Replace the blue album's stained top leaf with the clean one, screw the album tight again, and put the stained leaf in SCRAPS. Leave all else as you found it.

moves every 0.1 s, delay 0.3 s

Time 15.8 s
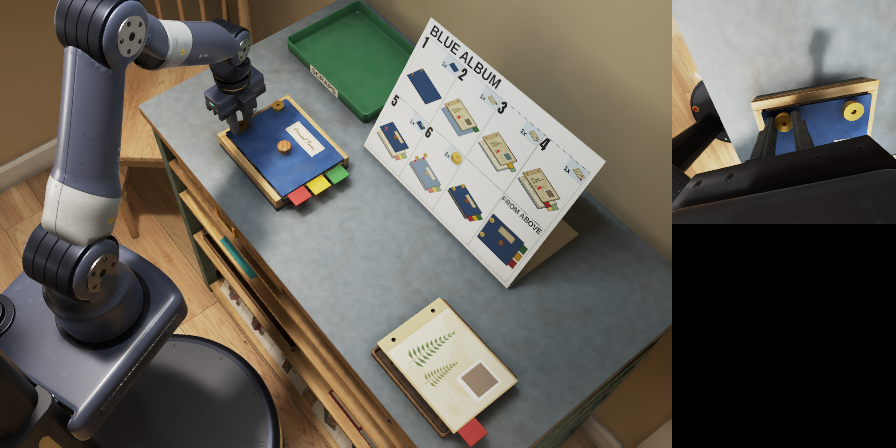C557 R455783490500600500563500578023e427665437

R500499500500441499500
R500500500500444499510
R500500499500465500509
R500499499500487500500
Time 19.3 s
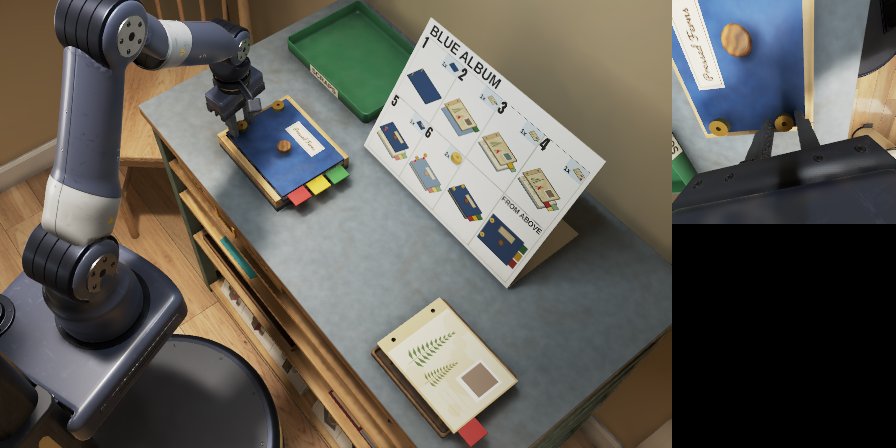C557 R455783490500600500426500432032e427665437

R500499499501513500500
hold
R500499499500496500500
R500499499500475499500
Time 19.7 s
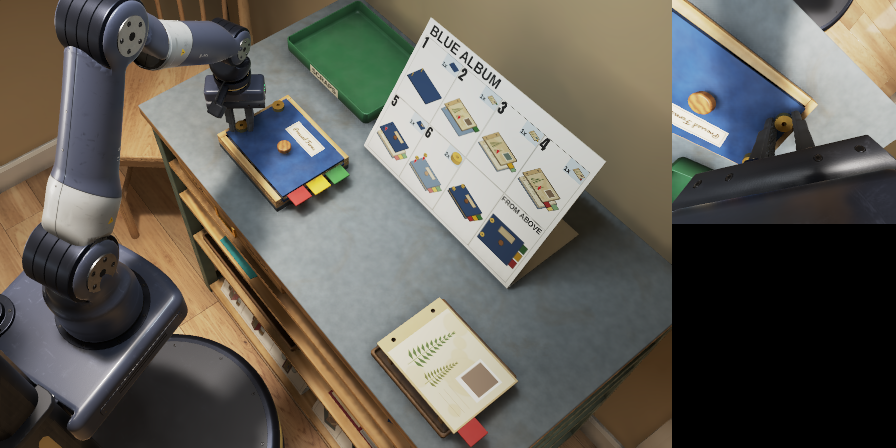C557 R455783490500600500400500500024e427665437

R500499499500452499500
R500499499500442499500
R500499499500441499500
R500499499500441499500
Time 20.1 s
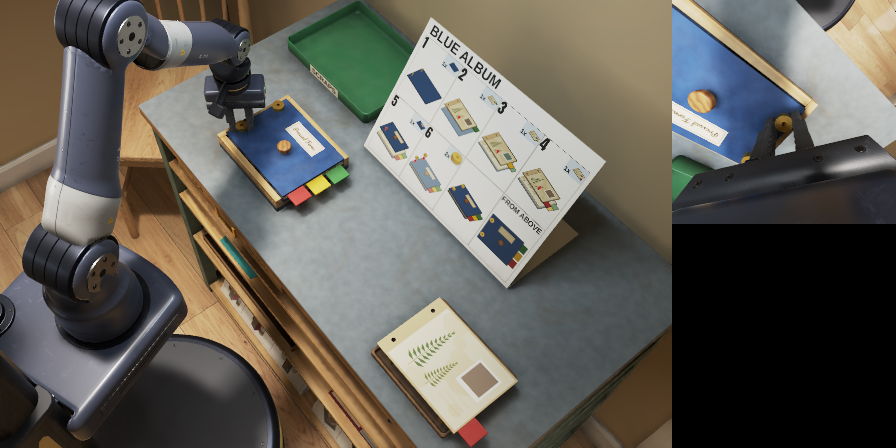C557 R455783490500600500401500487024e427665437

R500499499500441499500
R500499499500440499500
R500499499500441499500
R500499499500441499500
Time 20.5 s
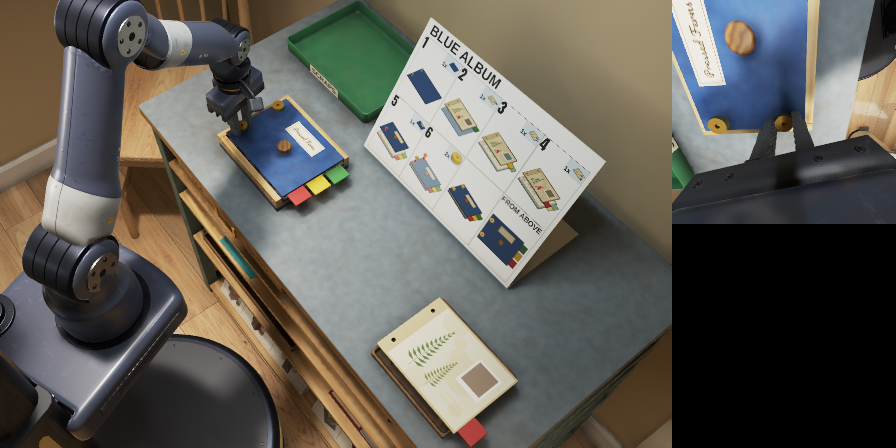C557 R455783490500600500447500415024e427665437

R500499499500441500500
R500499499499441500500
R500499499499440499500
R500499499500441499500
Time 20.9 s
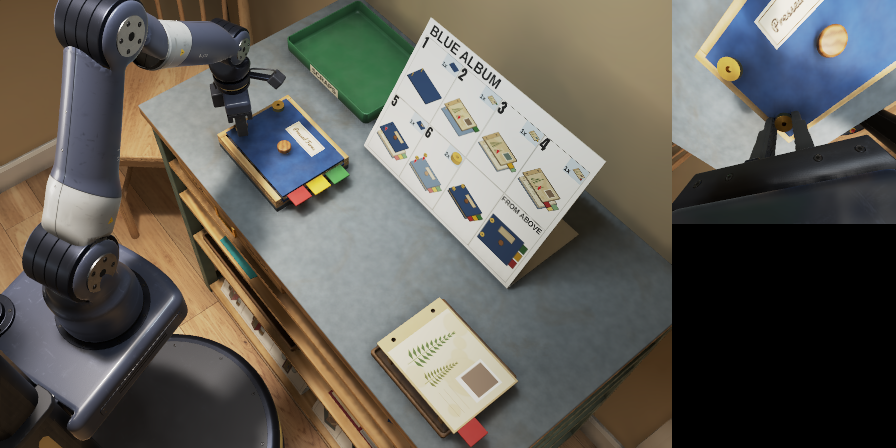C557 R455783490500600500533500406024e427665437

R500499499500441499500
R500499499500440499500
R500499499500440499500
R500499499500441499500
